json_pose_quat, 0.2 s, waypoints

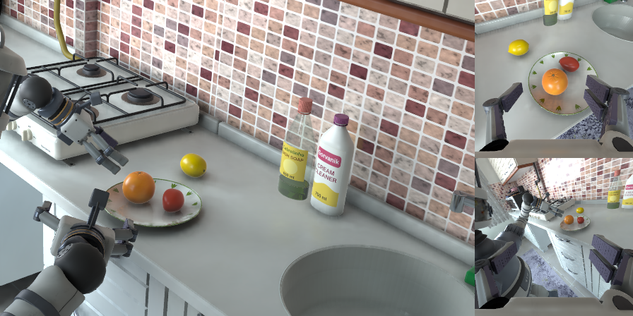R 277 -109 243, 3 97 -23, 95 -10 -29, 120. L 339 375 132, 76 7 -65, 10 -99 0, 106. Camera 285 -1202 878, 19 89 -42, 98 -16 10
{"right": {"position": [0.277, -0.109, 0.243], "rotation": [0.495, -0.639, -0.456, -0.373], "gripper": 0.120}, "left": {"position": [0.339, 0.375, 0.132], "rotation": [0.020, -0.907, -0.047, -0.418], "gripper": 0.106}}

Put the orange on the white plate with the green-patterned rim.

{"right": {"position": [0.277, -0.109, 0.244], "rotation": [0.494, -0.639, -0.456, -0.374]}, "left": {"position": [0.311, 0.374, 0.167], "rotation": [0.034, -0.907, -0.077, -0.413]}}
